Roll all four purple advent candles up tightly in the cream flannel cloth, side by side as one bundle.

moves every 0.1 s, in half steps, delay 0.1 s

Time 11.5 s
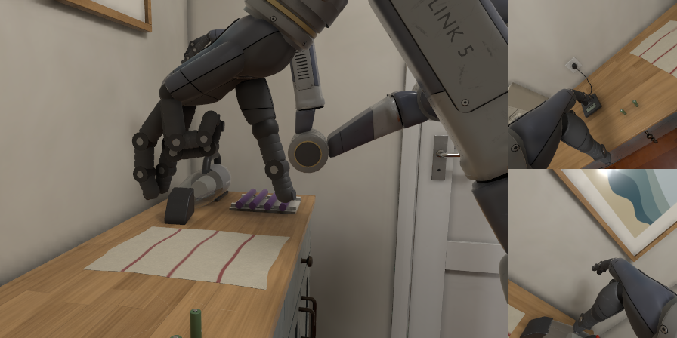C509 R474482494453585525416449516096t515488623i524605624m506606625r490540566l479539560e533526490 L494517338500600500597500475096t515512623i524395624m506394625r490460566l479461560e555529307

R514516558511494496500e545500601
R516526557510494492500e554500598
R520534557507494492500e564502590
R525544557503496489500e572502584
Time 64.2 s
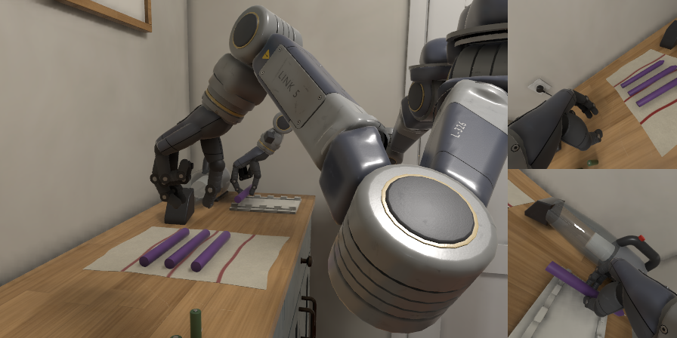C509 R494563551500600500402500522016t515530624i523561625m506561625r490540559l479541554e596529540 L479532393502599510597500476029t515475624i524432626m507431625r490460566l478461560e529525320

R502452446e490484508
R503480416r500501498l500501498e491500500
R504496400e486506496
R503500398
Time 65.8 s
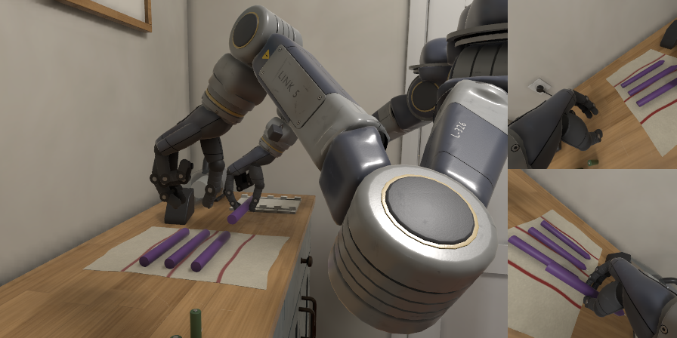C509 R495555471500600500403500524016t515530624i523561625m506561625r490542556l478542551e563529529 L479532392502599510597500476029t515475624i524432626m507431625r490460566l478461560e529525320

R495512416e440500446
R492518429e454504450
R491522443e467506457
R493520454e475506463
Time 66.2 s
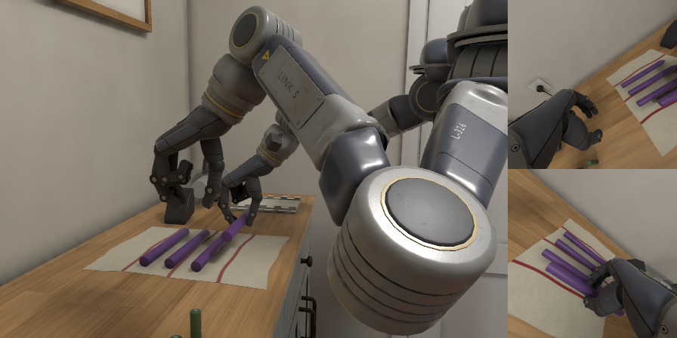C509 R494559453501600500403501524016t515530624i523561625m506561625r490542556l478542551e550529518 L479533392502599510597500476029t515475624i524432626m507431625r490460566l478461560e529525320

R494514464e482504471
R495510475e487502480
R499506487
hold
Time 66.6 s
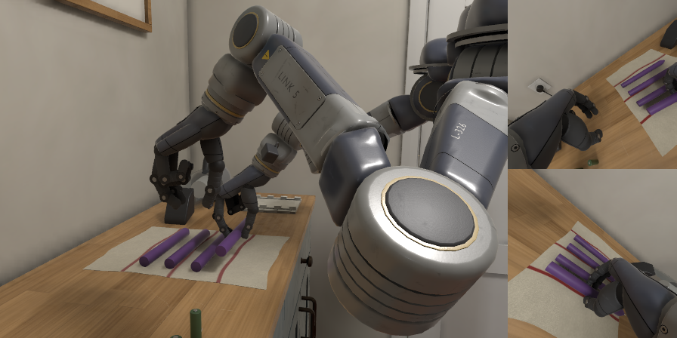C509 R492562446501600500403501524016t515530624i523561625m506561625r490542556l478542551e546530511 L479533392502599510597500476029t515475624i524432626m507431625r490460566l478461560e529525320

hold
hold
R501498502
R501500502
R503516501
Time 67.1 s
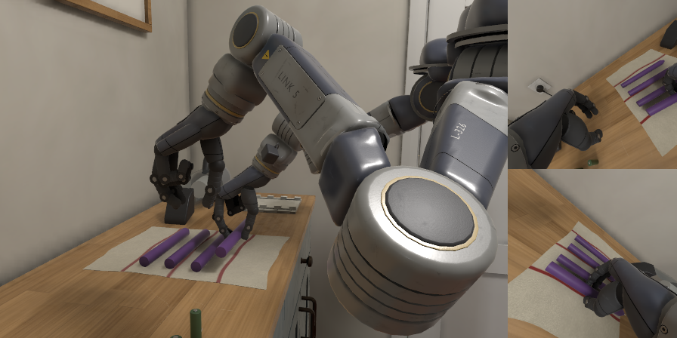C509 R492562446500600500403500524016t515530624i523561625m506561625r490542556l478542551e545530511 L479533392502599510597500476029t515475624i524432626m507431625r490460566l478461560e529525320

R503530501
R503534501
R504528500
R504514500
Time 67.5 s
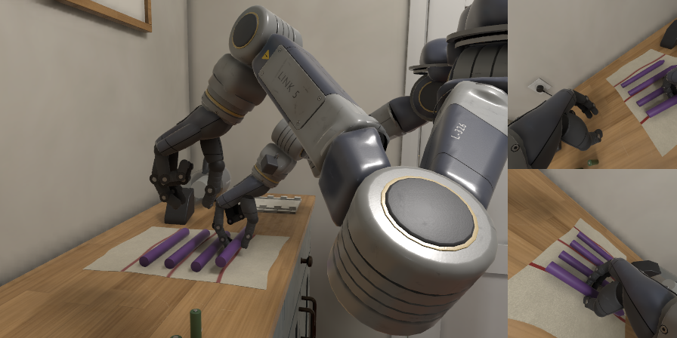C509 R492568446501600500403501524016t515530624i523561625m506561625r490542556l478542551e547533511 L479533392502599510597500476029t515475624i524432626m507431625r490460566l478461560e529525320

R503502501
hold
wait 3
R504500503
hold
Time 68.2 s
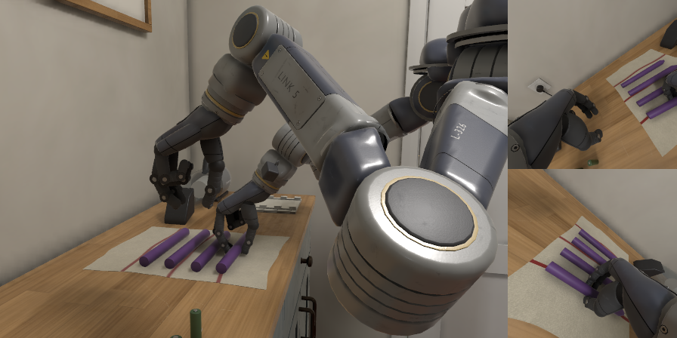C509 R492570446500600500403500524016t515530624i523561625m506561625r490542556l478542551e548534511 L479533392502599510597500476029t515475624i524432626m507431625r490460566l478461560e529525320

R502498503
hold
hold
Rt500511497i500495499m500495498
R503500501t500504499i500498499m500498499
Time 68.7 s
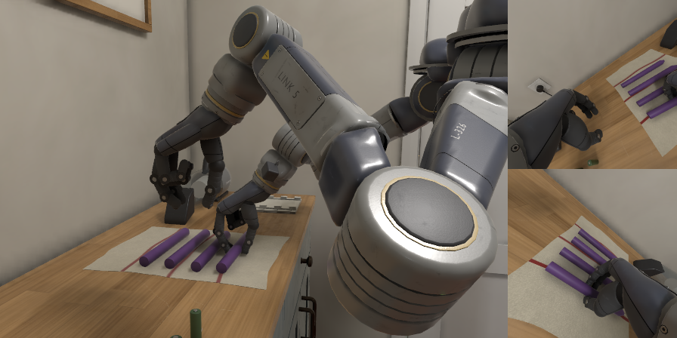C509 R492570446500600500403500524016t515530624i523561625m506561625r490542556l478542551e548534511 L479533392502599510597500476029t515475624i524432626m507431625r490460566l478461560e529525320

Rt500499500i500501500m500501500
Rt500498500i499502500m500502500
R503498501t500497500i499504500m500503500
Rt500496500i500504500m500504500
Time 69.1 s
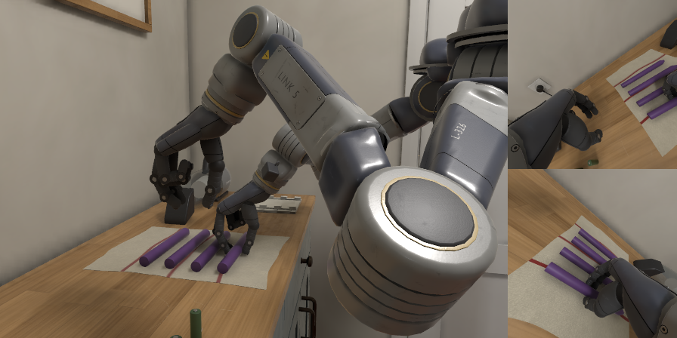C509 R492570446500600500403500524020t514528624i524563625m507563626r490542556l478542551e548534511 L479533392502599510597500476029t515475624i524432626m507431625r490460566l478461560e529525320

Ri500505500m500505500r500500503l500498504
Rr500499503l500499503
Ri500502500r500498507l501498506
Rt501500500r500500504l501499504
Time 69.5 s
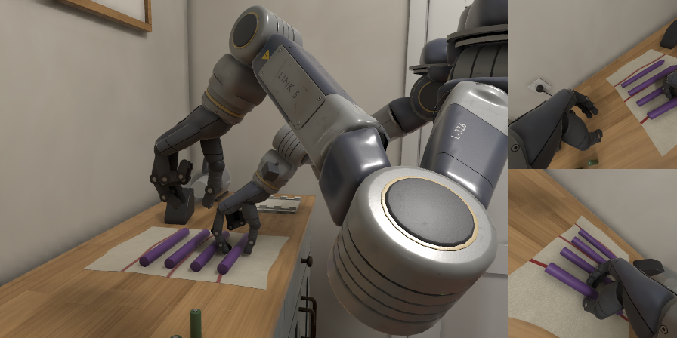C509 R492570446500600500403500524028t514525624i523568626m507568625r490542558l478540553e548534511 L479533392502599510597500476029t515475624i524432626m507431625r490460566l478461560e529525320

Rr500499503l500500503
Rr500500502l500500502
R503498501499502503500r500500502
R504496500503502514500r500500502e502498503
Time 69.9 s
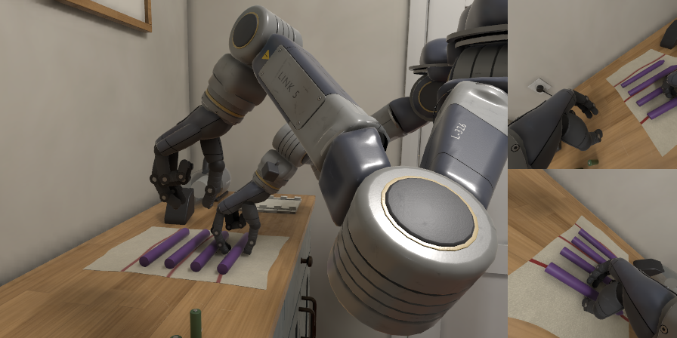C509 R492570446500600500403500524029t515525624i523568625m507568625r490541563l478540557e548534511 L479533392502599510597500476029t515475624i524432626m507431625r490460566l478461560e529525320

R507494501507500526500r500500502l501500501
R507492501508500530500l501500501
R507492501507500533500
R501490502508500535500r500500501
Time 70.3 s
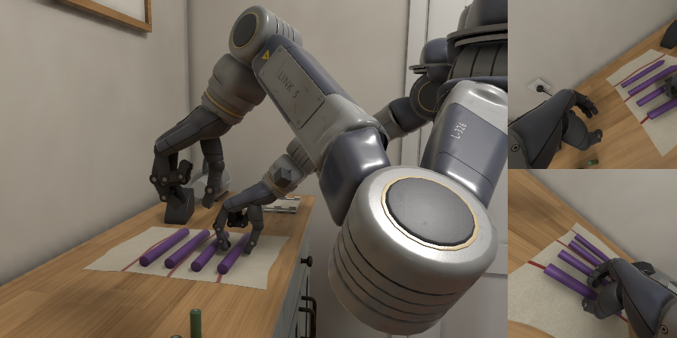C509 R492569446485599504404484524029t515525624i523568625m507569625r490541565l479539559e549535512 L479533392502599510597500476029t515475624i524432626m507431625r490460566l478461560e529525320

R494492501509500532500e499498503
R486494503507500526500e497494502
R479496507504500520500e497494504
R471498509502500512500
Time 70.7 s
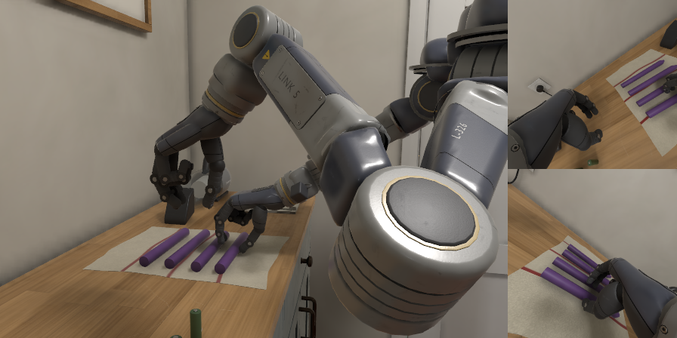C509 R490567446462592509411461522029t515525624i523568625m507569625r490541566l479539559e550535513 L479532392502599510597500476029t515475624i524432626m507431625r490460566l478461560e529525320

R465498511
R463498511
R463498511
R463498511
